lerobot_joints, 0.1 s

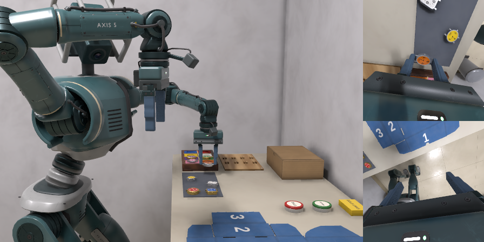R joints 7 127 18 118 134 -93 32, 306 -326 1114, 0 0 -100, 0 -100 0, 110. L joints 90 63 -96 118 87 -84 -33, 396 265 860, 0 0 -100, -100 -5 0, 44. Torso joints 328. Base. Camera 463 -1136 1246, -12 98 -16, 99 12 -1
{"right_j1.pos": 7.0, "right_j2.pos": 126.6, "right_j3.pos": 17.9, "right_j4.pos": 117.6, "right_j5.pos": 133.8, "right_j6.pos": -92.6, "right_j7.pos": 32.3, "right_grip.pos": 100, "left_j1.pos": 89.6, "left_j2.pos": 63.3, "left_j3.pos": -96.4, "left_j4.pos": 117.9, "left_j5.pos": 86.7, "left_j6.pos": -84.0, "left_j7.pos": -32.6, "left_grip.pos": 40, "t1.pos": 328.3, "forward.pos": 0.0, "left.pos": 0.0, "turn_left.pos": 0.0}

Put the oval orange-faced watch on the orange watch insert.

{"right_j1.pos": 7.0, "right_j2.pos": 126.6, "right_j3.pos": 17.9, "right_j4.pos": 117.6, "right_j5.pos": 133.7, "right_j6.pos": -92.6, "right_j7.pos": 32.3, "right_grip.pos": 100, "left_j1.pos": 89.2, "left_j2.pos": 70.2, "left_j3.pos": -95.7, "left_j4.pos": 116.8, "left_j5.pos": 86.8, "left_j6.pos": -84.4, "left_j7.pos": -38.5, "left_grip.pos": 34, "t1.pos": 328.3, "forward.pos": 0.0, "left.pos": 0.0, "turn_left.pos": 0.0}
